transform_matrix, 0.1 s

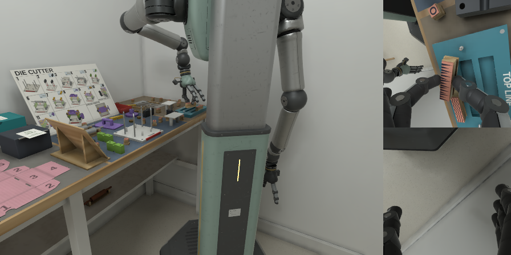R 150 -334 434, 1 -5 -100, 99 11 0, 126, tips 0 -75 145, 23 74 147, 0 74 147, -23 74 147. L 406 60 894, -28 -14 -95, 83 46 -31, 13, tips 0 16 145, 23 -87 141, 0 -15 147, -23 -87 140. Base. Camera -856 308 1207, 92 -19 -34, -19 -98 2
right matrix: -0.105 0.994 0.005 0.150 0.993 0.106 -0.051 -0.334 -0.052 0.000 -0.999 0.434; gripper: 0.126; thumb: 0.000 -0.075 0.145; index: 0.023 0.074 0.147; middle: 0.000 0.074 0.147; ring: -0.023 0.074 0.147
left matrix: -0.480 0.833 -0.275 0.406 0.877 0.459 -0.142 0.060 0.008 -0.309 -0.951 0.894; gripper: 0.013; thumb: 0.000 0.016 0.145; index: 0.023 -0.087 0.141; middle: 0.000 -0.015 0.147; ring: -0.023 -0.087 0.140
base: 0.000 0.000 0.000

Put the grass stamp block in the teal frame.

right matrix: -0.106 0.994 0.005 0.151 0.993 0.106 -0.052 -0.334 -0.052 0.000 -0.999 0.433
left matrix: -0.715 0.662 -0.223 0.410 0.699 0.682 -0.216 0.044 0.009 -0.310 -0.951 0.891; gripper: 0.000; thumb: 0.000 0.010 0.144; middle: 0.000 -0.007 0.144; ring: -0.023 -0.087 0.141
